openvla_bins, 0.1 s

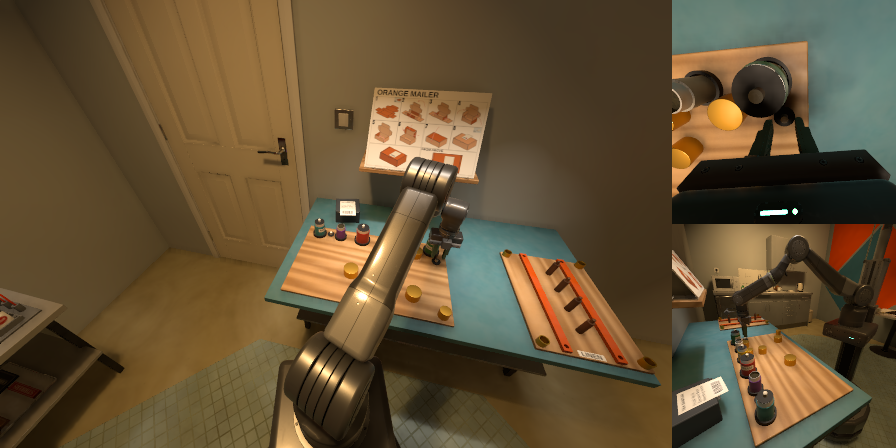R 414 126 982, 0 77 64, 97 15 -18, 30. Base. Camera 1540, 0 -76 -65

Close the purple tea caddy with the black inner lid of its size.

128 131 131 128 128 128 71 128 128 128
